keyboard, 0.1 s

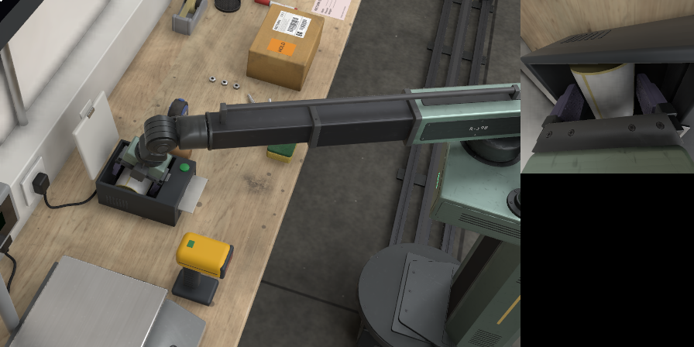R -167 1257 968, -33 94 10, 90 34 -28, 85. Camera 2213, 7 78 62, 100 -10 0

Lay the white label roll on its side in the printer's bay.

> r10
